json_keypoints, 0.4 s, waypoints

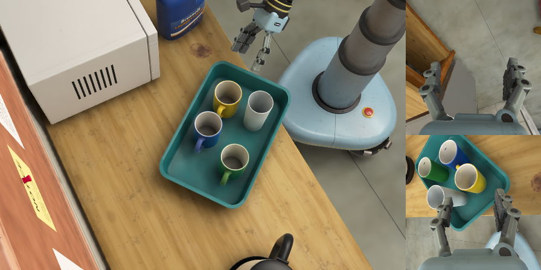R 298 -423 924, 58 -32 -75, -78 -49 -39, 73. L 501 241 916, 0 0 -100, 0 100 0, 104. Camera 946 -512 2028, -36 0 -93, -12 99 5
{"right": {"points": [228.6, -385.2, 1013.8, 334.2, -400.5, 941.9, 261.8, -446.1, 905.4]}, "left": {"points": [500.6, 240.7, 1036.2, 500.5, 302.8, 916.2, 500.5, 178.8, 916.2]}}

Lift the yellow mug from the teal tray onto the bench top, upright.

{"right": {"points": [215.6, -399.0, 986.7, 319.7, -389.9, 911.5, 273.8, -469.2, 895.8]}, "left": {"points": [500.4, 240.7, 1035.6, 500.4, 302.8, 915.6, 500.3, 178.8, 915.5]}}
